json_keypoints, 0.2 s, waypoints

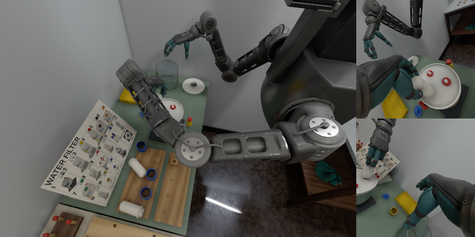R 509 -244 1114, 24 9 -97, 91 33 25, 96, tips 15 -12 123, 21 106 124, 4 106 125, -13 107 122. L 548 17 1058, 0 1 -100, 53 85 0, 41, tips 14 -18 124, 24 -73 125, 6 -74 125, -10 -43 56. Base. Camera 374 519 1638, 8 -56 -82, -98 -19 3
{"right": {"points": [480.7, -255.2, 1230.4, 456.6, -263.8, 1099.6, 561.9, -225.0, 1129.1], "thumb": [15.1, -12.2, 123.0], "index": [21.1, 105.7, 124.2], "middle": [4.0, 106.3, 125.3], "ring": [-12.5, 106.7, 121.6]}, "left": {"points": [548.8, 16.2, 1178.4, 564.5, 42.9, 1058.4, 532.3, -9.2, 1058.3], "thumb": [14.1, -17.6, 124.3], "index": [23.8, -73.3, 124.9], "middle": [5.9, -74.5, 125.4], "ring": [-9.9, -42.8, 55.9]}, "base": [0.0, 0.0, 0.000]}

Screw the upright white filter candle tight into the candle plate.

{"right": {"points": [480.2, -254.4, 1230.2, 456.0, -262.9, 1099.4, 561.3, -224.1, 1128.8], "thumb": [14.9, -12.0, 123.1], "ring": [-12.6, 106.7, 121.6]}, "left": {"points": [548.9, 17.1, 1177.5, 552.6, 52.7, 1057.7, 544.3, -16.9, 1057.3], "thumb": [14.9, -13.7, 124.3], "index": [23.8, -78.5, 124.9], "middle": [5.9, -79.7, 125.4], "ring": [-9.9, -41.8, 59.4]}, "base": [-0.2, 0.0, 0.000]}
